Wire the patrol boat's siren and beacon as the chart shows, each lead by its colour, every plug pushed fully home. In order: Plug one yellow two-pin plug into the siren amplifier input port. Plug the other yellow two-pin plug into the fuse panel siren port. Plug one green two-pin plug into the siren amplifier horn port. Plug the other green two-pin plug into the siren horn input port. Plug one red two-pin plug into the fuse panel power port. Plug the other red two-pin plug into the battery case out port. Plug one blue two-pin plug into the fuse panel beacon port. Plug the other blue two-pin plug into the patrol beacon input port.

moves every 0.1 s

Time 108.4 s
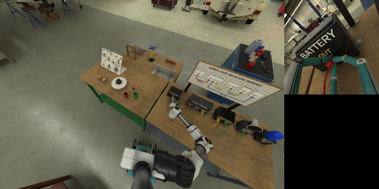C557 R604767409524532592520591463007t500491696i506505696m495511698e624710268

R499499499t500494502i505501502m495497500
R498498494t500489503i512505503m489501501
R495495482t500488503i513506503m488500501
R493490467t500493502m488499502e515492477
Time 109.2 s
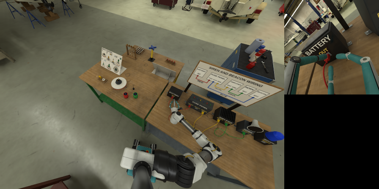C558 R605761388525531592521591464032t500479699i518510699m478510700e633704251

R521483417508500478500i499500500m504500499
R521486415509500472500e517479443
R522489414508501468500m502500500e514477449
R522491414506501466500
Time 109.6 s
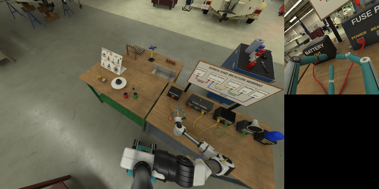C558 R613756362531516594545584470029t500479699i518511699m482510699e639697233

R522493413504501465500
R522494413501501465500
R523496413498501466500
R523497413494501466500
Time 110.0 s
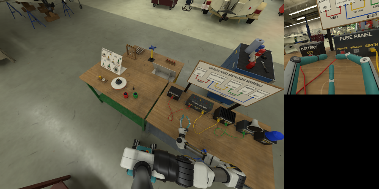C558 R621753335535503594573562471028t500479699i518510699m482510700e642688220

R524498413491500467500
R524498413488499468500
R525499413485497469500
R525500413483496470500
